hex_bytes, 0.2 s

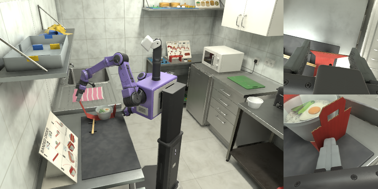R -206 943 1539, -89 37 26, 28 0 96, 0. L -506 757 1463, -40 91 -13, -31 0 95, 80. Base. Camera 986, 0 44 90, 100 -1 0

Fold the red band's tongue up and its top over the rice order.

81B7E9823800800800FFF5CF802677808717806304800800800
